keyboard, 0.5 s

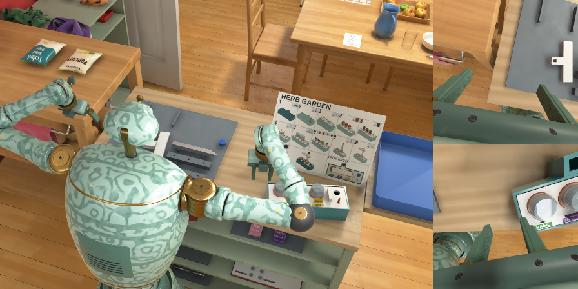R 186 1245 1055, 1 100 0, 99 -1 -12, 47. L -499 1164 1285, 14 90 41, 95 -1 -30, 110. Base. Camera 1391, 1 72 70, 100 -2 0

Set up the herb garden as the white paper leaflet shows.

R> a104 f15 w41 e3
